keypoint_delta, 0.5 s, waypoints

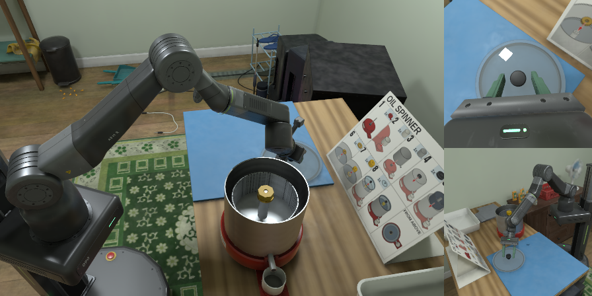R 236 814 801, 35 80 49, 80 1 -59, 56. Base. Camera 1688, 0 70 72, 100 1 0

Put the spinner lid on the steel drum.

R500499500545502466454501532 B500500500
